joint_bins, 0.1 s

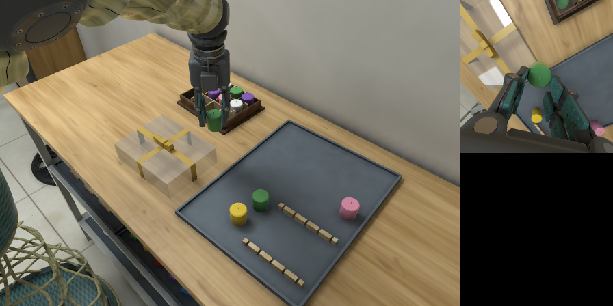R joints 148 35 31 116 -52 -61 -8, 644 -217 172, -1 0 -100, 81 -58 0, 36. Torso joints 540. Base. Camera 307 -778 675, 40 60 -69, 81 -58 -3

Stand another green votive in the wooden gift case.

124 120 133 124 131 129 134 60 127 128 128 128
